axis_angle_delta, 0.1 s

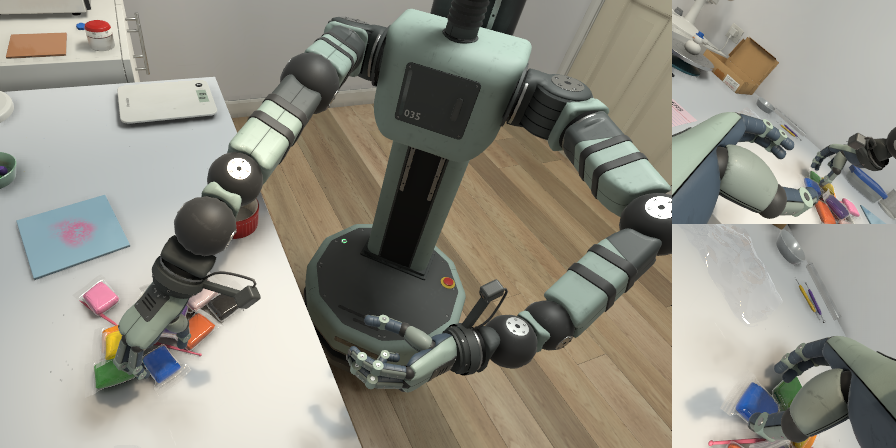R 745 -181 54, -1 0 -100, 93 -37 -1, 45, tips 13 11 105, 20 68 106, 5 68 105, -9 34 56. L 639 60 127, 0 -100 0, -100 0 0, 42, tips 13 -12 104, 20 -67 105, 5 -67 105, -9 -34 56. Camera 950 95 623, -68 -21 -70, -40 91 11

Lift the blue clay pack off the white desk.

right position: 0.1 0.0 -0.1; rotation: -0.17 -0.93 0.31 0.3; thumb: 0.0 0.0 0.0; index: 0.0 0.0 0.0; middle: 0.0 0.0 0.0; ring: 0.0 -0.1 0.1
left position: 0.0 -0.1 0.0; rotation: 0.64 0.74 -0.23 0.1; gripper: 4.2; thumb: 0.0 0.0 0.0; index: 0.0 0.0 0.0; middle: 0.0 0.0 0.0; ring: 0.0 0.0 0.0
